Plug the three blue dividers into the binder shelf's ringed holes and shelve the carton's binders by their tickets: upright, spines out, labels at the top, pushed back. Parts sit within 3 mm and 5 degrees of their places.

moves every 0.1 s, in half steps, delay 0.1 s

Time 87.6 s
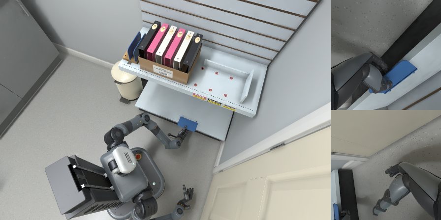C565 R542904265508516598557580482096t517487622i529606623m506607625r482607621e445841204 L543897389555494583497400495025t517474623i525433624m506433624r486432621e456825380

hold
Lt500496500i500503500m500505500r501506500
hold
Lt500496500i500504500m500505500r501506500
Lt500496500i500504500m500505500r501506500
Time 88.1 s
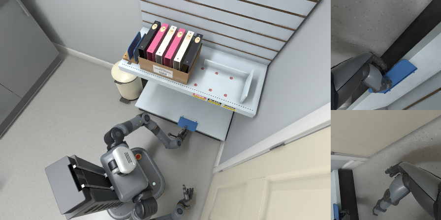C565 R542904265508516598557580482096t517487622i529606623m506607625r482607621e445841204 L543897390555494583497400495019t517471623i525435624m506436624r486436621e456825380

Li500504500m500505500r501506500
Lt500497500i500504500m500505500r501506500
Lt500497500i500504500m500505500r501506499
Lt500496500i500504500m500505500r500505499
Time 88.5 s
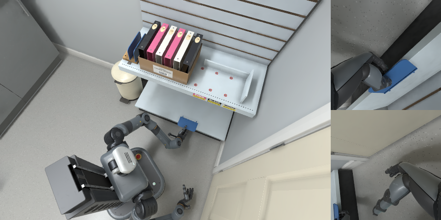C565 R542904265508516598557580482096t517487622i529606623m506607625r482607621e445841204 L543897390555494583497400495011t517468623i525438624m506442625r487443621e456825380

Li500505500m500505500
Lt500496500i500505500m500504500r500501500
Lt500501500i500505500m500501500
Li499505500
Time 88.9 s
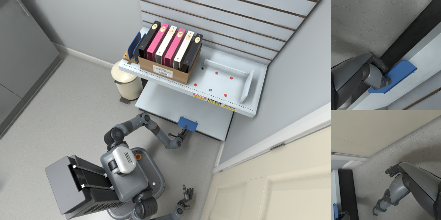C565 R542904265508516598557580482096t517487622i529606623m506607625r482607621e445841204 L543897390555494583497400495004t517465624i524443625m506447625r487447621e456825380

Lt501486495i500506497m500505497r500502499
Lt503472489i499512494m500509495r500504498
L502500501t505464482i499517490m500512494r500505498
Lm500512494
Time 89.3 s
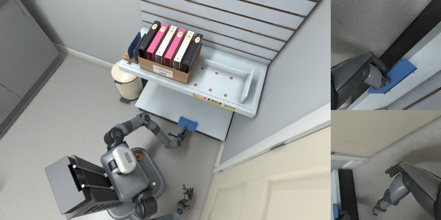C565 R542904265508516598557580482096t517487622i529606623m506607625r482607621e445841204 L543897390555494583497400495000t517463623i524447624m506447625r487447621e456825380

L501500498t505467483
Lr500506497
Lm500513493
hold
hold
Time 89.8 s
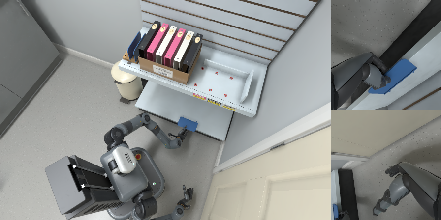C565 R542904265508516598557580482096t517487622i529606623m506607625r482607621e445841204 L543897390555494583497400495000t517462623i524448623m506448625r487448621e456825380

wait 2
L500496500
L500490500
L500480500
L502472501
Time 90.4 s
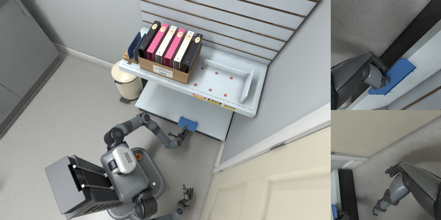C565 R542904265508516598557580482096t517487622i529606623m506607625r482607621e445841204 L543896390556494583497400495000t517461623i524447624m506448625r487449620e456824380

L499464502
L499464497498498499500r500503499e500478518
L502470487493496496500
L503470477487490495500
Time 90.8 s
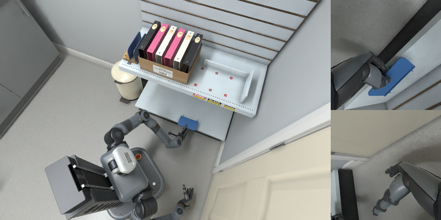C565 R542904265508516598557580482096t517487622i529606623m506607625r482607621e445841204 L543889389555495583496400497000t517461623i524446624m506448624r487449620e455821384

L502464465477484493500
L503454459473482491500
L502452456471480492500
L504452457471480492500
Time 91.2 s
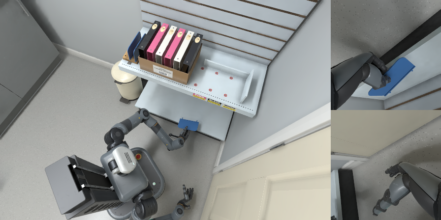C565 R542904265508516598557580482096t517487622i529606623m506607625r482607621e445841204 L543881382546507589491401513000t517461623i524446624m506448625r487449620e455819385

L505452455470480489500
L504452457471480490500
L502452456471480492500
L503452459471480492500
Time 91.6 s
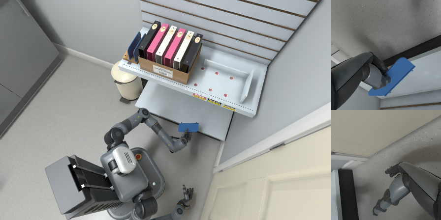C565 R542904265508516598557580482096t517487622i529606623m506607625r482607621e445841204 L543871373533525591481408533000t517461623i524446624m506448625r487449620e456818386

L504452462470480489500
L506454465471480490500
L507454468471482492500
L508454471471482492500
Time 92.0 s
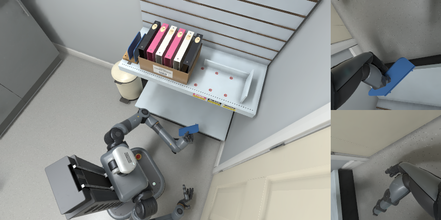C565 R542904265508516598557580482096t517487622i529606623m506607625r482607621e445841204 L544862364523544587469419549000t517461623i524446624m506448625r487449620e456819385

L507456472469480491500
L508458475471480492500
L509458478471480490500
L510458480471480490500
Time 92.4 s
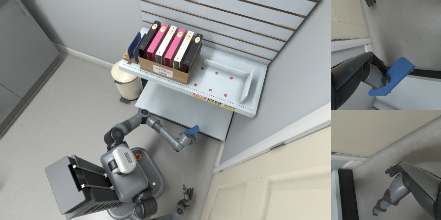C565 R542904265508516598557580482096t517487622i529606623m506607625r482607621e445841204 L545853358514561578456434561000t517461623i524446624m506448625r487449620e457819384

L512458481471480492500
L512458481469480491500
L511458483470480489500
L508458484471482490500
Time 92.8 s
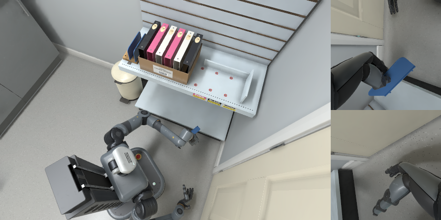C565 R542904265508516598557580482096t517487622i529606623m506607625r482607621e445841204 L547845354508577563443452566000t517461623i524446624m506448625r487449620e458820382

L509460482471482492500
L509460482471480492500
L510458485471480492500
L508458484471480492500
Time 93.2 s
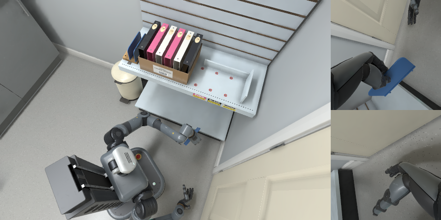C565 R542904265508516598557580482096t517487622i529606623m506607625r482607621e445841204 L549836349506589546431471566000t517461623i524446624m506448624r487449620e458822381

L508460484470480489500
L509462482470482489500
L508462484471482492500
L507466486477484493500
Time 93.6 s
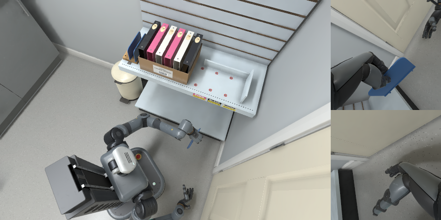C565 R542904265508516598557580482096t517487622i529606623m506607625r482607621e445841204 L551828345508596526421490560000t517461623i524446624m506448624r487449620e459824378

L505476489483488494500
L503486495488492496500
L501494498
hold
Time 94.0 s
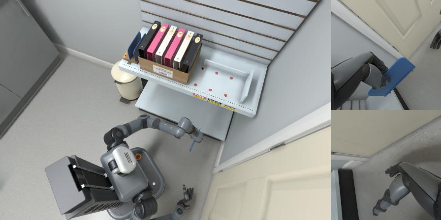C565 R542904265508516598557580482096t517487622i529606623m506607625r482607621e445841204 L552824343509598515416500554000t517461623i524446624m506448624r487449620e459826376

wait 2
R500498500 L500498500i499518492m500513493r500504498
R500494500e500492500 L500492500e498490504
R500486500e500486500 L500486500e498484504
R500480500e500480500 L500480500e499478502
